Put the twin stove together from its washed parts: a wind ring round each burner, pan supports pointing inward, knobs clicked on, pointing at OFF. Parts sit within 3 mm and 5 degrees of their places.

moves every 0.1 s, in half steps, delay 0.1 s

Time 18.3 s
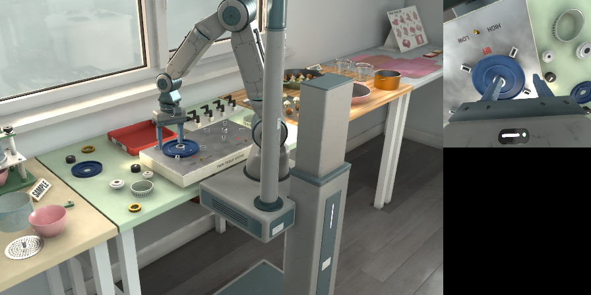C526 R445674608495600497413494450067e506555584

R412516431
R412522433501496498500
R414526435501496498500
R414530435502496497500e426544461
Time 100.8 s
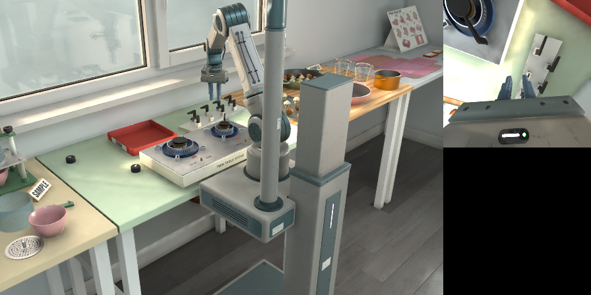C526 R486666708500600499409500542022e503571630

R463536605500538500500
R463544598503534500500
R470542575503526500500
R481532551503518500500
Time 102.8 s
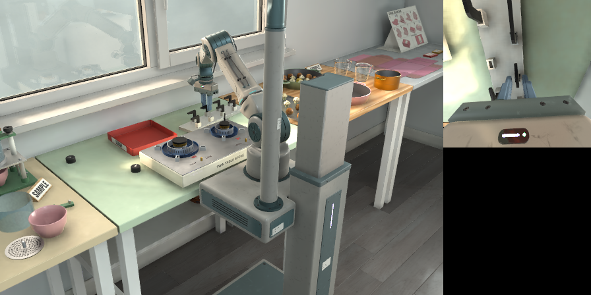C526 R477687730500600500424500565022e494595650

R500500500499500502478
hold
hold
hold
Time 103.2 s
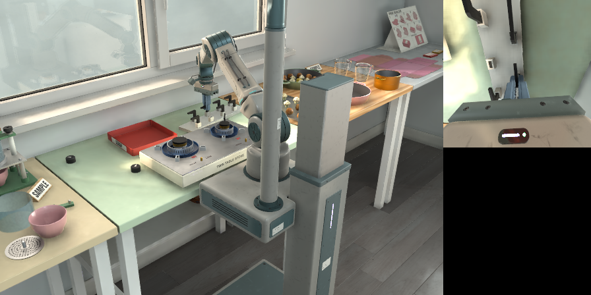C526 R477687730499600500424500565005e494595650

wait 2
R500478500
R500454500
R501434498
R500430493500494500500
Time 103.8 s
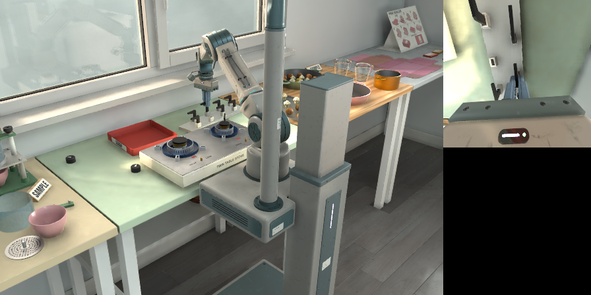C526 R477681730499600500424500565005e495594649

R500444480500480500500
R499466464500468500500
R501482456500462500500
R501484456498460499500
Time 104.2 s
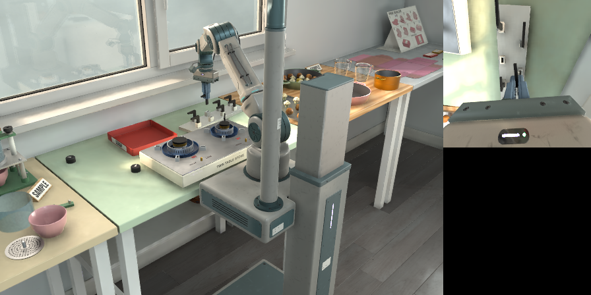C526 R477671725499600500414499552005e497587644

R503484457498460499500
R503484457500460500500
R504486455500460500500
R502486454500460500500
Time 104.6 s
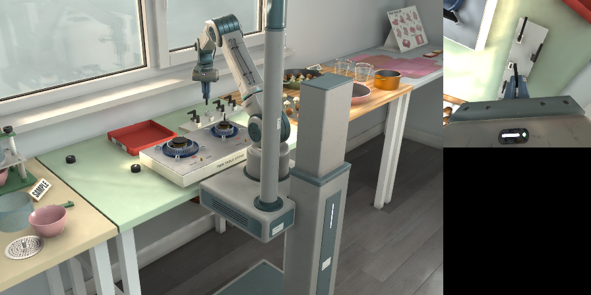C526 R478668716500600500403500525005e500579638

R501490456497460500500
R501492456497460500500
R503492457498462499500
R501492456500462500500
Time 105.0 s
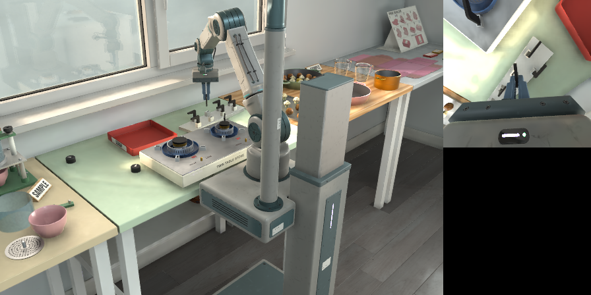C526 R478666706500600499400500496005e503572632

R501492456500460500500
R503494457500460500500
R503496457498460499500
R501496456497462500500
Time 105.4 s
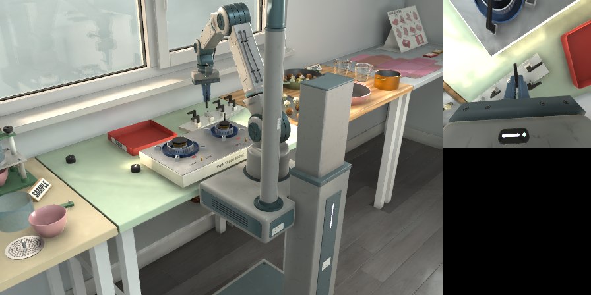C526 R479665697500600500405500468005e507567625

R501496456499462502500
R503496457500460500500
R501496456500460500500
R501498456498460499500
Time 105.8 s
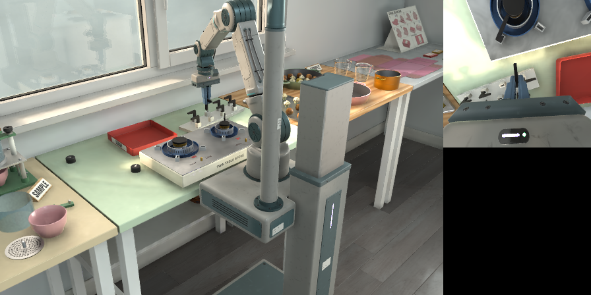C526 R479664688501600500418500443005e510563620

R503500457498460499500
R503500457500460500500
R501502456500460500500
R501502456500462500500
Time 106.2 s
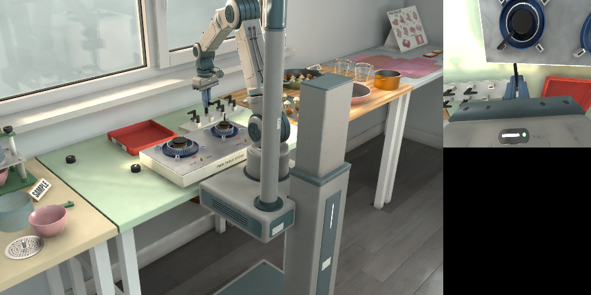C526 R479664678501600500441501420005e514559613

R501504456498462499500
R503506457498460499500
R503508457499460502500
R503512457499460502500
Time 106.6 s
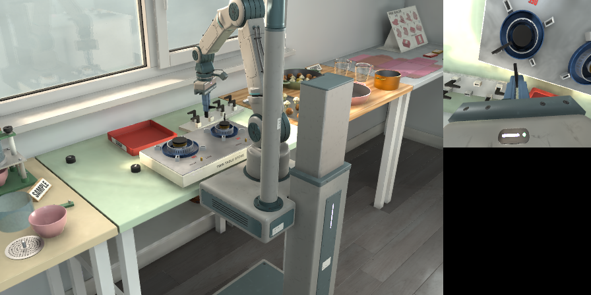C526 R480666669501600500466501406005e517557608

R501514456500462500500
R501514458500464500500
R500512467500470500500
R503508477500478500500
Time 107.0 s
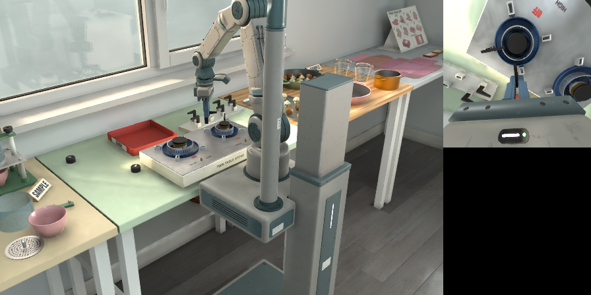C526 R480668660501600501491501400005e519555604

R501506488
hold
R500500500
hold
R500500500
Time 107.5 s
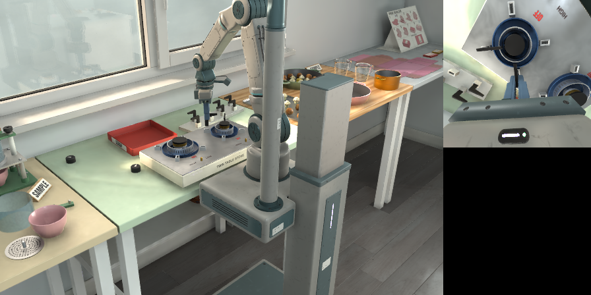C526 R480669659501600501495501400005e519555603

R498510499
R497522498
R497524498500498500500
R500520500
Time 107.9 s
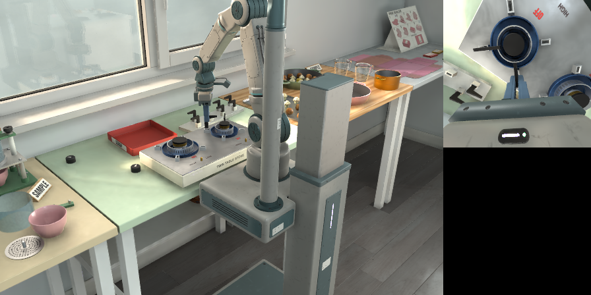C526 R480672659501600501495501400005e518556605

R503518500
R500522500
R500514500
hold
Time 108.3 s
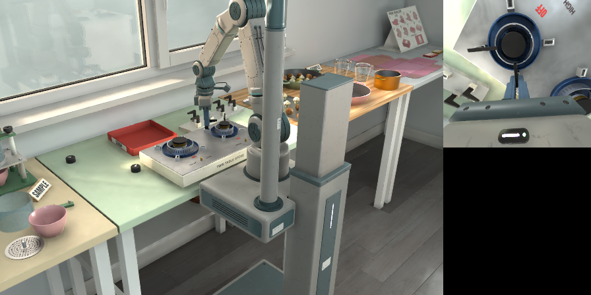C526 R480676659501600501496501400005e517557607

hold
hold
R500502500500500500513
hold
hold
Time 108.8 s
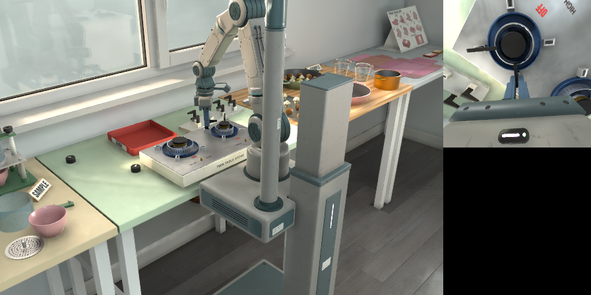C526 R480676659501600501496501400007e516557607

hold
hold
hold
R500478500
R500458503
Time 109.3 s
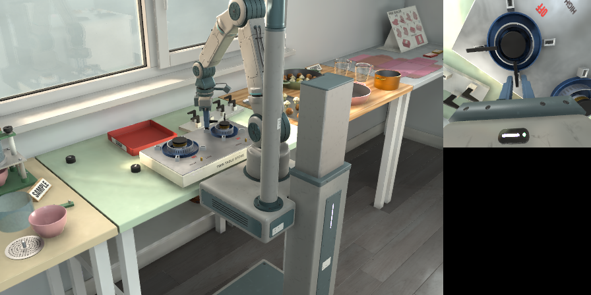C526 R480676659501600501496501400018e517556607

R503442512499496502500
R507442530499490502500
R514458561498478499500
R519478587498468499504
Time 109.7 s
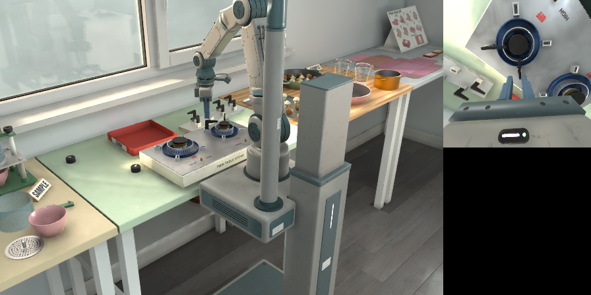C526 R481665663501600501501501400018e520555605

R521494604500462500500
R524498607499462502500
R524504604499462502500
R523510605502462501500
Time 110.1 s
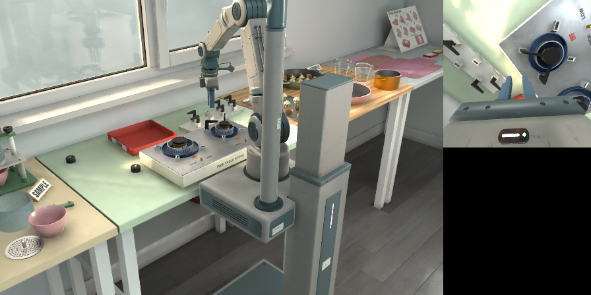C526 R485663681501600500524500403022e519559615

R521514604502462501500
R521516604502462501500
R523524605500462500500
R523530605500462500500
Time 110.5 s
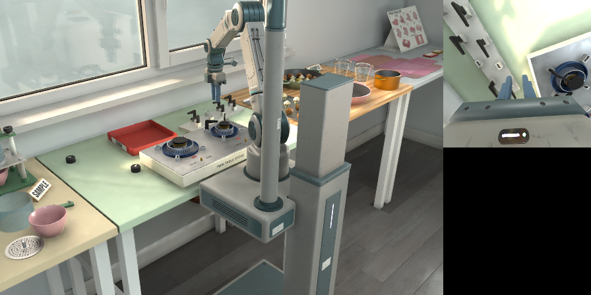C526 R490665703500600500549500413022e519567631

R522536600500464500500
R521540591502466501500
R516538572502474501500
R511528548502482501500
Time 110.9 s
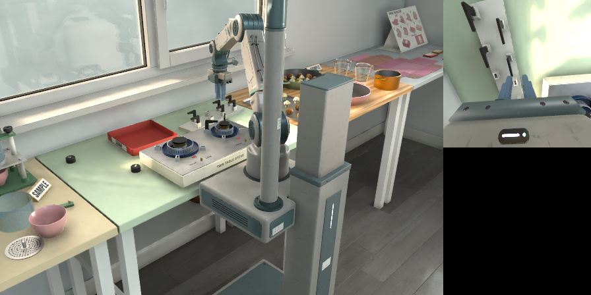C526 R495674726500600500572500431022e521583650

R505514524
hold
R500500500500500500500
hold
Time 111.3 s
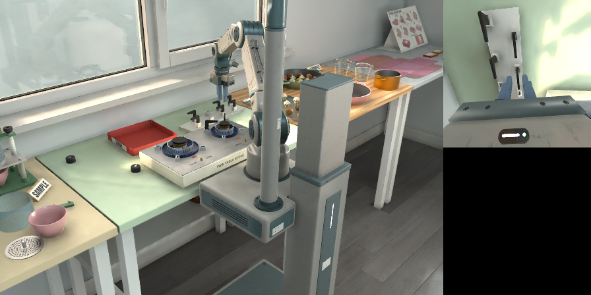C526 R496676730500600500576500435022e521586653

hold
R498512499
R498526496
R500534497
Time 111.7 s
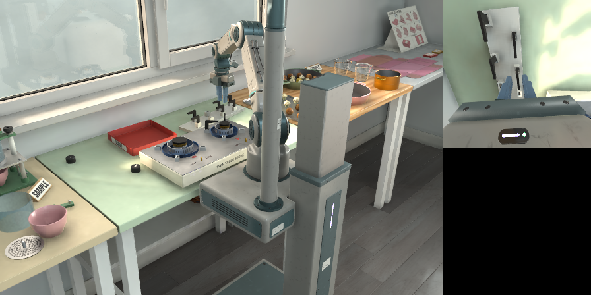C526 R496678730500600500576500435022e521586653

R501532498
R500530500
R500528500
R500520500
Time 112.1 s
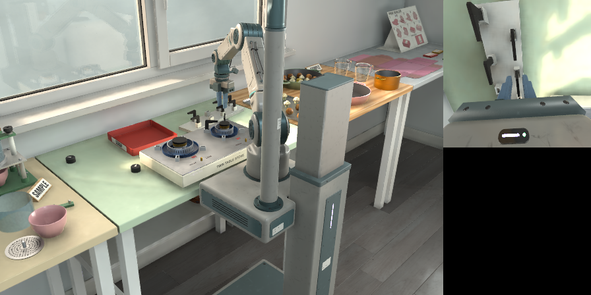C526 R496685730500600500576500435022e521588654

R500512500
R500506500
hold
hold
